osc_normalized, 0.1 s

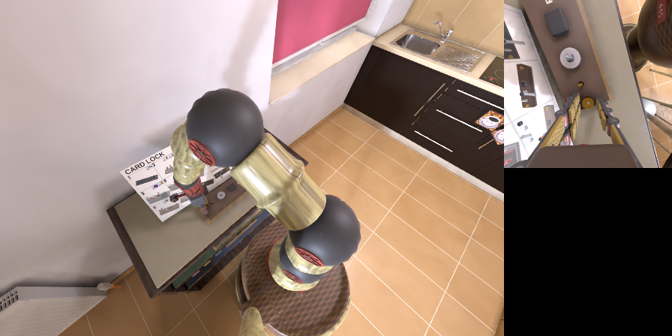R 419 196 75, -1 0 -100, -100 8 1, 34. Base. Camera 37 160 905, 47 -27 -84, -49 -87 0

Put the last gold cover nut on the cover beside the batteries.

[0.003, 0.001, 0.026, 0.000, 0.000, 0.000, 0.48, 0.000, 0.000, 0.000]
